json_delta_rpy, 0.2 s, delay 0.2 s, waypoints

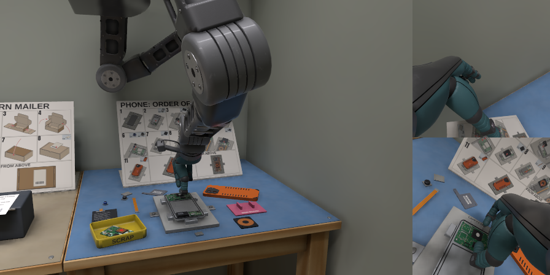R 170 41 36, 0 1 -100, 5 100 1, 21, tips 17 22 107, 17 72 108, 6 43 74, -10 41 66. L 403 220 328, 0 0 -100, -100 0 0, 96, tips 15 12 123, 21 -106 124, 4 -106 125, -13 -107 122. Base. Camera -23 -805 368, 30 93 -20, 95 -30 1

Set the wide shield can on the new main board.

{"right": {"position": {"x": -34.6, "y": 25.6, "z": 4.5}, "rotation": {"roll": -0.1, "pitch": 0.2, "yaw": -15.0}, "grip": 0.21, "thumb": {"thumb_x": -0.2, "thumb_y": 0.3, "thumb_z": 0.1}, "index": {"index_x": 0.0, "index_y": 0.1, "index_z": -0.1}, "middle": {"middle_x": 0.0, "middle_y": 0.0, "middle_z": 0.1}, "ring": {"ring_x": 0.0, "ring_y": 0.1, "ring_z": -0.9}}, "left": {"position": {"x": -0.8, "y": -0.3, "z": -0.3}}, "base": {"forward": -0.3, "left": -0.2, "turn_left": 0.0}}
